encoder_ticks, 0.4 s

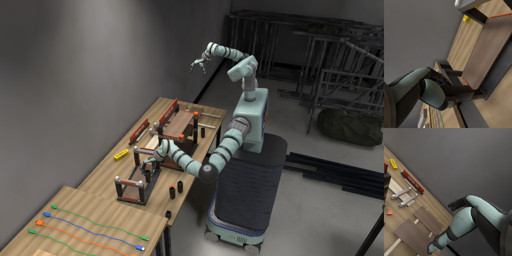R joints 89 93 -46 114 123 -104 78, 468 -308 470, 0 0 -100, 100 0 0, 81, tips 13 -10 103, 18 89 104, 3 90 105. L joints 20 77 -14 111 62 -89 57, 484 489 196, -5 44 -90, -99 -10 0, 20, tips 13 -24 104, 17 -56 105, 3 -57 105. Torso joints 233. Base. Camera -112 1479 1336, 26 -77 -59, -94 -34 1
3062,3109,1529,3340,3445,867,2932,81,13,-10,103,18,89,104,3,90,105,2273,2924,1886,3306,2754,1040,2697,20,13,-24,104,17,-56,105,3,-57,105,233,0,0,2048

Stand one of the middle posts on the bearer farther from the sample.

3062,3111,1530,3341,3446,868,2932,81,13,-10,103,18,89,104,3,90,105,2453,2846,1823,3190,2777,970,2650,5,14,-37,100,17,-46,102,4,-51,103,233,0,0,2048
